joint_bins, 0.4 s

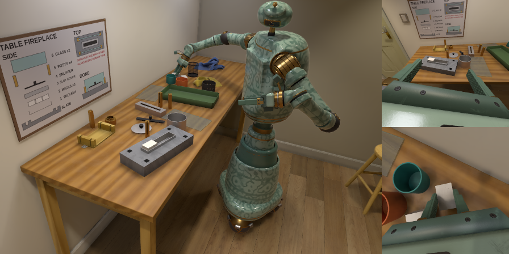R joints 75 77 -93 62 -75 47 -52, 500 -622 47, 49 9 -87, 19 -98 1, 37. L joints -34 38 73 130 -88 74 -74, 327 450 302, 87 -42 -26, -49 -82 -29, 110. Torso joints 341. Base. Camera 711 1440 761, -15 -85 -50, -99 14 6

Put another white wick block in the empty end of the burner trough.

147 140 131 144 102 148 140 68 128 128 128 128 128 128 128 255 128 128 128 128
